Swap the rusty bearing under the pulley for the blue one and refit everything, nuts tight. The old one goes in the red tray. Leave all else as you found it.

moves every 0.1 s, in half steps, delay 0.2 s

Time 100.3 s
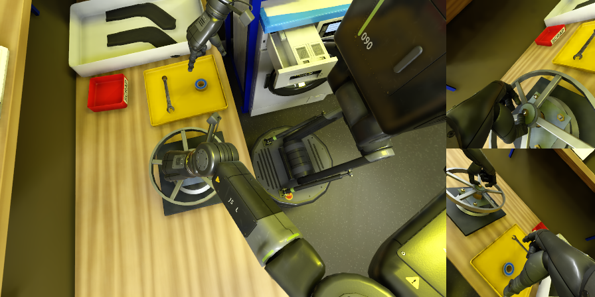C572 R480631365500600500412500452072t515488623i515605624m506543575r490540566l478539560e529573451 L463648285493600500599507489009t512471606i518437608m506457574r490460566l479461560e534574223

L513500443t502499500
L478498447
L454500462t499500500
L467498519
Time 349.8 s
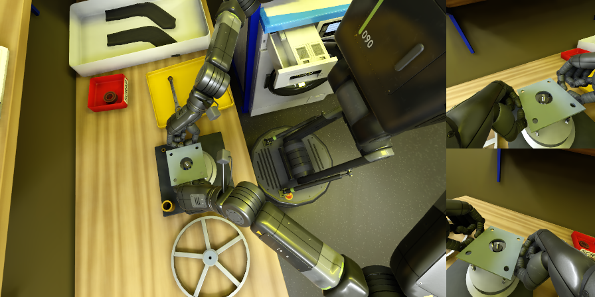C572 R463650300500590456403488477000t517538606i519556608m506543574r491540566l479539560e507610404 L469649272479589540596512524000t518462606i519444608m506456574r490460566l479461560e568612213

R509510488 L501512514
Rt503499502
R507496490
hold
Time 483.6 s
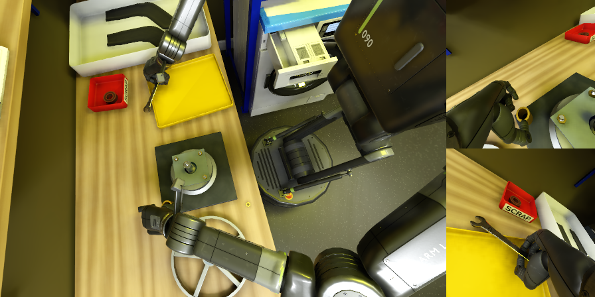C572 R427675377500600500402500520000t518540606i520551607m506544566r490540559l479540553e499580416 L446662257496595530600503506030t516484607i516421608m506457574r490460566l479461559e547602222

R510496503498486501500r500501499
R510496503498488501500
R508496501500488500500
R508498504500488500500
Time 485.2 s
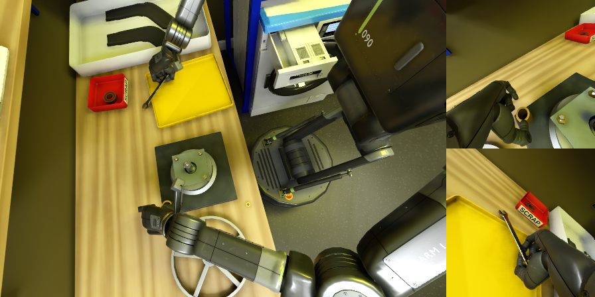C572 R433674379500600500401500483000t518540606i520551607m506545565r490542558l478541552e503577425 L446662257496595530600503506030t516484607i516421608m506457574r490460566l479461559e547602222

R508506501500490500500
R506516501t500503499
R504522499t500502499i500498499m500499501r500500501l500500501
R503516498m500499502
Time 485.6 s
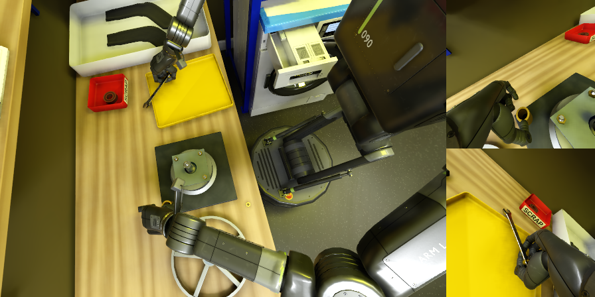C572 R434675380500600500403500475000t518540606i520551607m506545565r490542558l478541552e503576425 L446662257496595530600503506030t516484607i516421608m506457574r490460566l479461559e547602222

Rm500499502r500500502l501499502
Rm500500502
hold
Ri500498499
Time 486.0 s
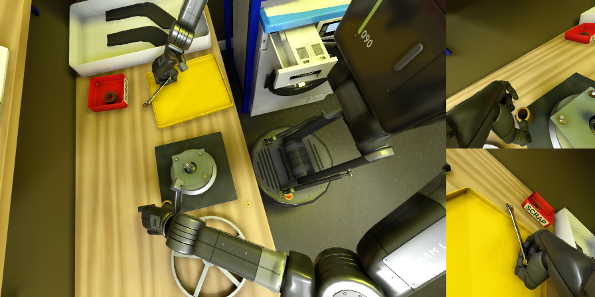C572 R434678380500600500403500475000t517540606i520551607m506544567r490542559l479540554e503578425 L446662257496595530600503506030t516484607i516421608m506457574r490460566l479461559e547602222

Rt500503499
Rt500501499i500499499
Rt500496500i499506500m500500502r500500502l500500502
Rt500490502i498513501m500499504r500499505
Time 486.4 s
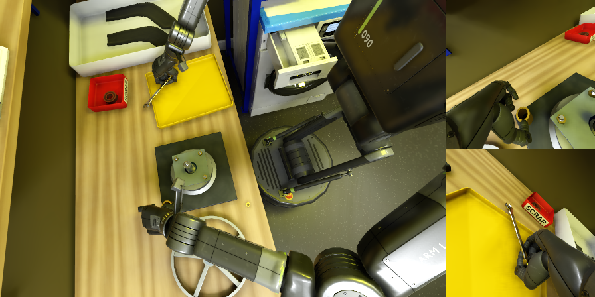C572 R434678380500600500403500475000t517540606i519551607m506544567r490542560l479540554e503578425 L446662257496595530600503506030t516484607i516421608m506457574r490460566l479461559e547602222

Rt500488502i498514501m500499504
Rt500490501m500499504r500499503l500500502
Ri499505500m500500502r500500502
Rt500498499m500501502l500500502
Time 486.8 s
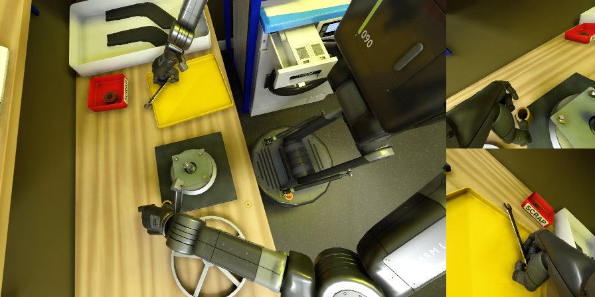C572 R434678380500600500403500475007t517531607i518562608m507543571r490541564l479540556e503578425 L446662257496595530600503506030t516484607i516421608m506457574r490460566l479461559e547602222

Rt500500499
Rt500501499
Rl500499501
Rt500501500i500500499
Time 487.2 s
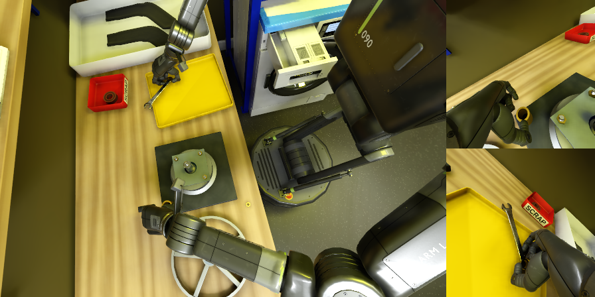C572 R434678380500600500403500475015t517526607i517567608m507544574r490541566l478540558e503578425 L446662257496595530600503506030t516484607i516421608m506457574r490460566l479461559e547602222

hold
hold
R502488499
R502474499t500503499i500497500m500500499r500500499l501500499
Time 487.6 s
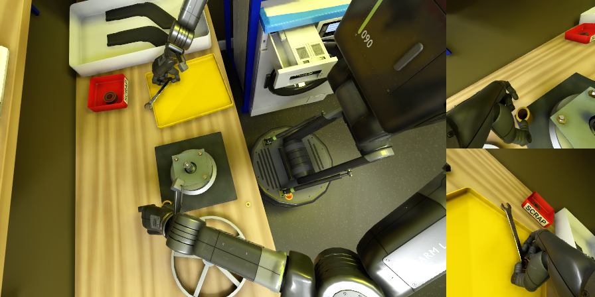C572 R434678380500600500403500475014t518527606i517567607m507544574r490541566l478539559e503578425 L446662257496595530600503506030t516484607i516421608m506457574r490460566l479461559e547602222

R503458500t500504498i501496499m500500497r500500497l501500497
R503450500e509478518
R502456499t500498501i500501501m500500502r500500501l500500501
R502466499
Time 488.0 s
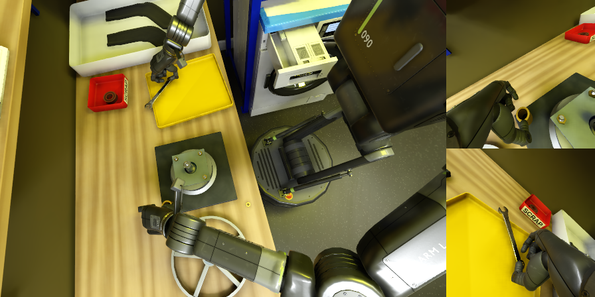C572 R434674380500600500403500475010t518529606i518565607m507544573r491541565l479539558e504576426 L446662257496595530600503506030t516484607i516421608m506457574r490460566l479461559e547602222

R503482498i499502501
R502490499l500500501
hold
hold
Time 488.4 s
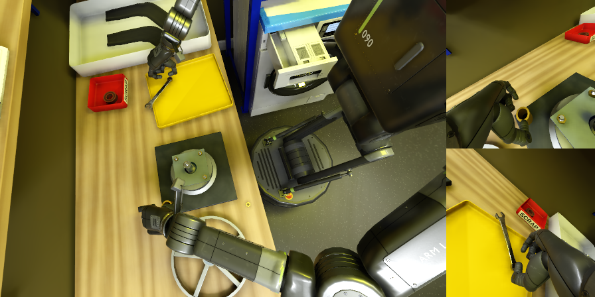C572 R434667380500600500403500475013t518528606i517566608m507544574r491541566l479539559e505573429 L446662257496595530600503506030t516484607i516421608m506457574r490460566l479461559e547602222

hold
R503500500498504501500
R502502499498512501500
R500506500500522500500
R498508497500528500500
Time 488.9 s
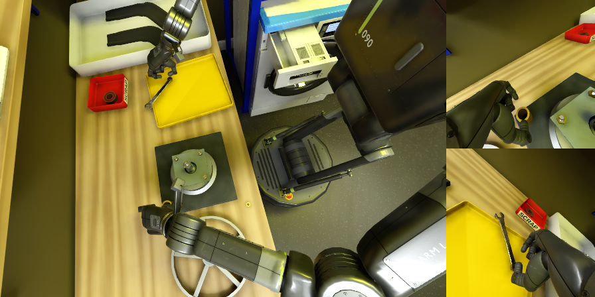C572 R434668380500600500403500477013t518527606i517566608m507544574r491541566l479539559e505573429 L446662257496595530600503506030t516484607i516421608m506457574r490460566l479461559e547602222

R498512497500534500500
R496512498500538500500
R496512498500542500500
R496512498501542502500
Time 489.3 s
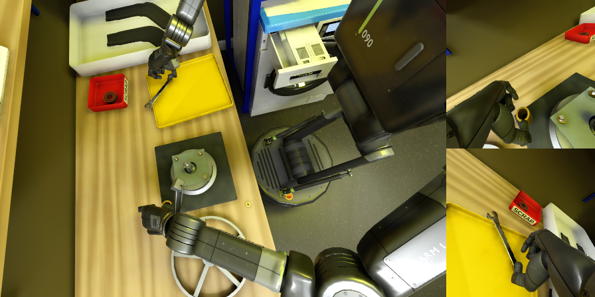C572 R433670379500600499400500497013t518527606i517566608m507544574r491541566l479539559e505576427 L446662257496595530600503506030t516484607i516421608m506457574r490460566l479461559e547602222

R498512497501538502500e485514469
R499512498502534499500
R499510498500526500500
R499514498500518500500
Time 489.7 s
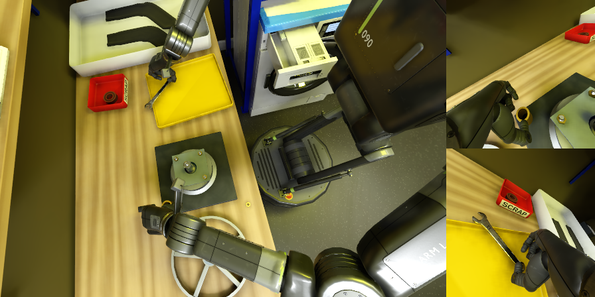C572 R432673379500600500402500522013t518527606i517566608m507544574r491541566l479539559e502581422 L446662257496595530600503506030t516484607i516421608m506457574r490460566l479461559e547602222

R500522500500510500500
R502526499
R503518500500502500500
R503506500
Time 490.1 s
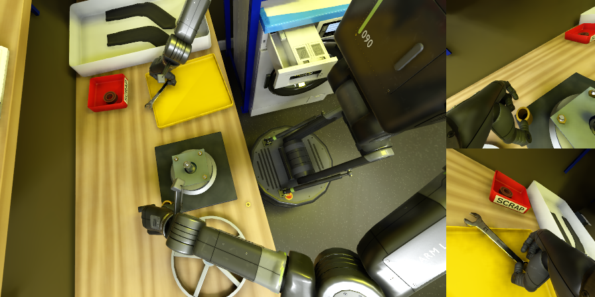C572 R432677379500600500407500536013t518527606i517566608m507544574r491541566l479539559e501583418 L446662257496595530600503506030t516484607i516421608m506457574r490460566l479461559e547602222

hold
hold
Rt500505500i500496501
hold
Ri501496501
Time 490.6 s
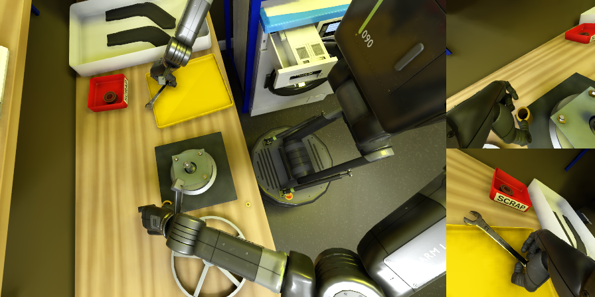C572 R432678379500600500407500537013t518527606i517566607m507544574r491541566l479539559e501585417 L446662257495595530600503506030t516484607i516421608m506457574r490460566l479461559e547602222

Rt500502500i501495500
Rt500502500
Rt500502500i500495500
Rt500503500i500496501
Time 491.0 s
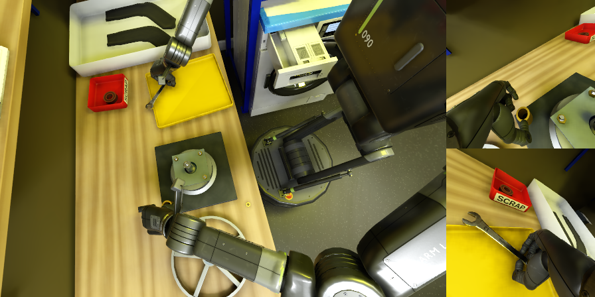C572 R432678379500600500407500537006t518532607i518562608m507544574r491541566l479539559e501585417 L446662257496595530600503506030t516484607i516421608m506457574r490460566l479461559e547602222

Rt500500499i500499500m500500499
Rt501502498i501498498m500500497r499500497l500500498
R504500499l501500497
Rt500504498i500496499m500500497r500500497
